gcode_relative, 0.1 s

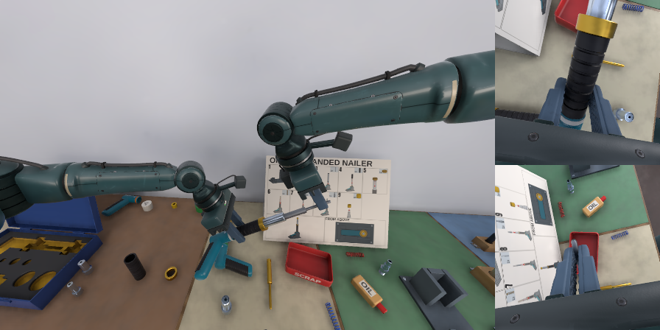R 414 -131 271, 0 -54 -84, -100 0 0, 5. L 415 53 145, 0 -53 -85, -100 0 0, 29. Base. Camera 120 8 530, 86 8 -50, 9 -100 0

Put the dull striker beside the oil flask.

T1 G91 G1 X-3.9 Y-18.8 Z8.1 A1.1 B0.3 C0.5 S0.0
T2 G91 G1 X0.0 Y0.0 Z0.0 A0.0 B0.0 C0.0 S0.4
